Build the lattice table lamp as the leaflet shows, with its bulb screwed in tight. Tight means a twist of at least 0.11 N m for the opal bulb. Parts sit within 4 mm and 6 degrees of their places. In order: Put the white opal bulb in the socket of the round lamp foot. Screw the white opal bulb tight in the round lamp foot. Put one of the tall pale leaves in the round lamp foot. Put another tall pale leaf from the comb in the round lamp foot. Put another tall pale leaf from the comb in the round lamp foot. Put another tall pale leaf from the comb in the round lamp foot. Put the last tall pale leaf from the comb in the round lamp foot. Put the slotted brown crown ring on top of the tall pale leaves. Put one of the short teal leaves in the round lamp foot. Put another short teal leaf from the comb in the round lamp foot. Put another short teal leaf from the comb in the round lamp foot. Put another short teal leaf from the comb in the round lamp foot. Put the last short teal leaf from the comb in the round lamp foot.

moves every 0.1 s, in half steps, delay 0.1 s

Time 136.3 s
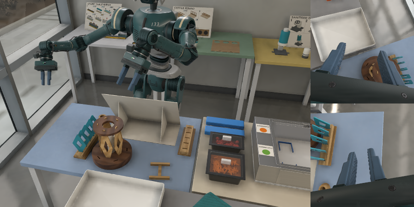C534 R342681578502577436400501498021e368663679 L463631484455576453427499569058e532629556

B498494505
B497492506
B496490507
B496489509
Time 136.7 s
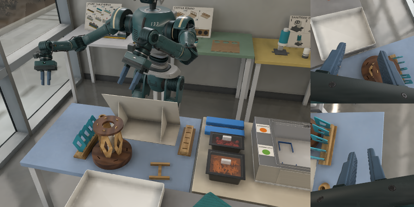C534 R342681578503577436400501496021e366663679 L464631485455576453427499568058e532629558

B495487510
B495486511
B494484513
B493482515
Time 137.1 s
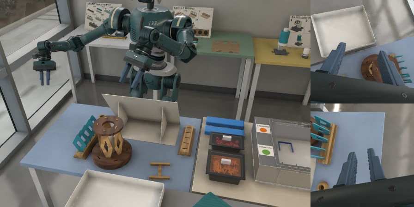C534 R341681578505577436400501493021e362663680 L466631489457576452424499565058e531629564

B492480516
B492479516
B492478518
B492476519
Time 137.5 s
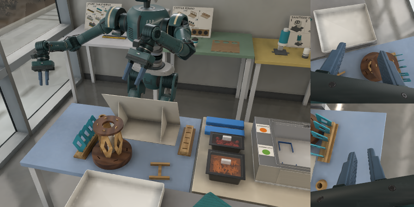C534 R339681577508577436401501489021e356663681 L469631495459576450421499562058e530629572

B491474520
B490473521
B489472522
B489471524
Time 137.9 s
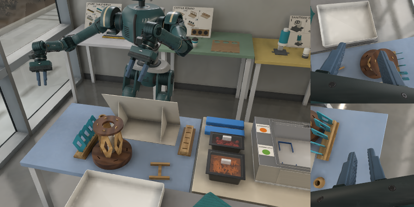C534 R337681577512577437402501483021e348663681 L471631502462576447418499557058e529629583

B489470525
B489468526
B488467526
B488466527
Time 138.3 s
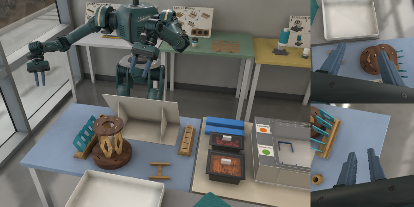C534 R335681576516577438403501475021e338663680 L475631511466576445414499551058e526629596

B487464528
B487464529
B486463530
B486462530
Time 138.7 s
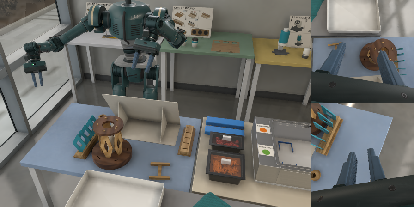C534 R333681575521577440405501468021e327663679 L477631522471576442410499544058e521629611

B486461530
B486460531
B486460532
B486459533
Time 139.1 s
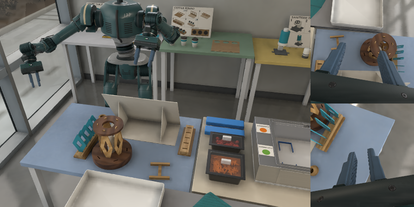C534 R330681573527577442409501459021e315663677 L479631534476576440406499535058e514629626

B486459533
B485459533
B485458533
B485458533
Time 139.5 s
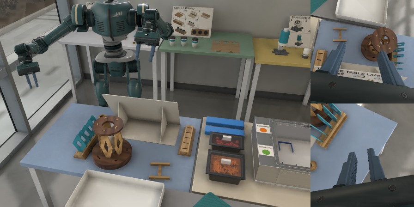C534 R328681571532577444413501451021e303663673 L480631545482576438404499527058e506629642

B485457534
B485459533
B485459533
B485458533
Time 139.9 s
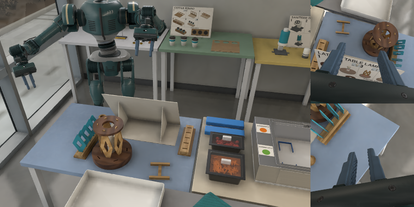C534 R326681569538577448419501442021e290663667 L479631560489576436401499516058e496629657

B485458533
B485458533
B485458533
B486459533
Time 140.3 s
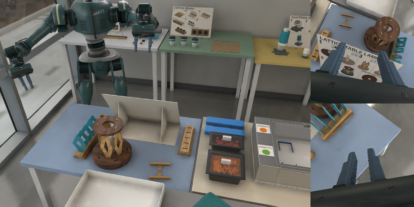C534 R324681567543577452425501434021e279663661 L477631573495576435400499506058e484629672

B486460532
B486460532
B486460532
B486460531
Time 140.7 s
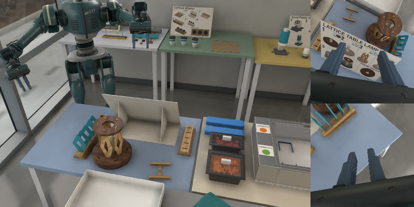C534 R322681565546577456431501428021e268663654 L475631583501576435400499498058e471629684

B486462530
B486463530
B487464529
B487465528
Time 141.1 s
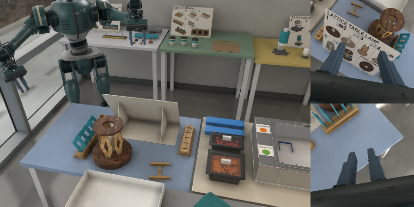C534 R321681562550577461438501422021e259663646 L471631595507576436401499488058e458629695

B487465528
B488467526
B489467526
B489469525
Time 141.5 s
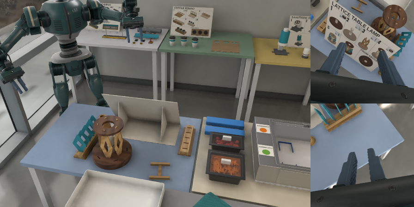C534 R319681560554577465445501416021e251663638 L466631606513576436402499479058e446629703

B489470524
B489471522
B490473521
B490474521
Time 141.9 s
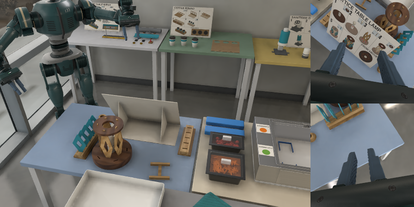C534 R319681557556577469451501413021e244663631 L461631614517576437404499472058e434629710

B491476520
B492477519
B492479517
B492480516
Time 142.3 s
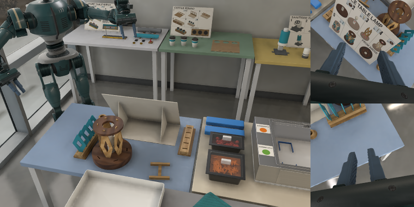C534 R318681556558577472456501410021e240663625 L458631621520576439406499467058e424629715

B493481514
B494483513
B495485512
B495487511
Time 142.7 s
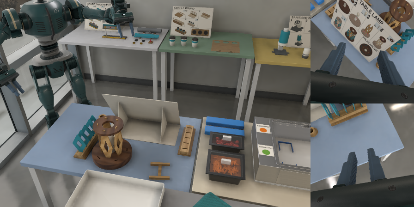C534 R318681554559577475460501408021e236663620 L454631625523576439407499463058e417629718

B495489509
B496490508
B497491507
B498493505
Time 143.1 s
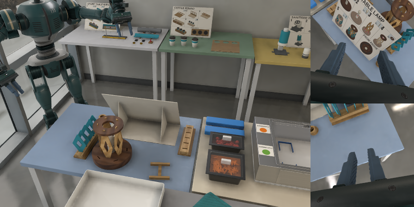C534 R317681554560577477463501407021e234663617 L451631629525576440408499460058e412629720

B498495504
hold
hold
B501498502
